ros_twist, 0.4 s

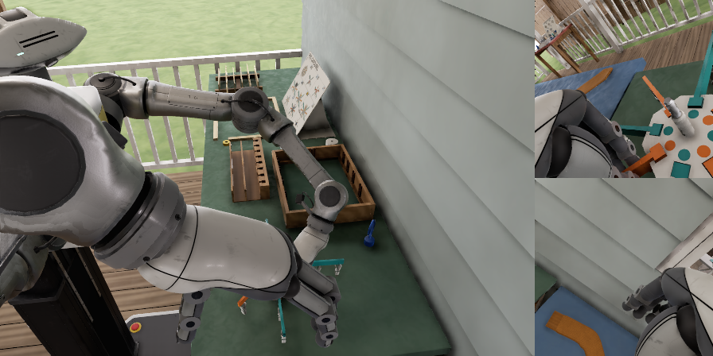R 443 -532 546, 0 0 -100, 100 0 0, 104, tips 9 -10 133, 25 112 135, 7 113 135, -11 113 131. L 553 -145 92, -5 -5 -100, 69 72 -7, 1, tips 17 -41 134, 26 -58 136, 7 -58 135, -11 -46 60. Base. Camera 451 -730 852, 6 80 -59, 99 -10 -4

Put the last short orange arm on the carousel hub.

right_twist: {linear: {x: 0.000, y: 0.000, z: 0.000}, angular: {x: 0.00, y: 0.00, z: 0.00}}
right_gripper: {position: 0.104}
right_thumb: {thumb_x: 0.000, thumb_y: 0.000, thumb_z: 0.000}
right_index: {index_x: 0.000, index_y: 0.000, index_z: 0.000}
right_middle: {middle_x: 0.000, middle_y: 0.000, middle_z: 0.000}
right_ring: {ring_x: 0.000, ring_y: 0.000, ring_z: 0.000}
left_twist: {linear: {x: 0.000, y: 0.000, z: -0.006}, angular: {x: 0.00, y: 0.00, z: 0.00}}
left_gripper: {position: 0.000}
left_thumb: {thumb_x: -0.002, thumb_y: 0.005, thumb_z: 0.002}
left_index: {index_x: 0.000, index_y: -0.003, index_z: 0.003}
left_middle: {middle_x: 0.000, middle_y: 0.000, middle_z: 0.000}
left_ring: {ring_x: 0.000, ring_y: 0.000, ring_z: 0.000}
cmd_vel: {linear: {x: 0.000, y: 0.000}, angular: {z: 0.000}}
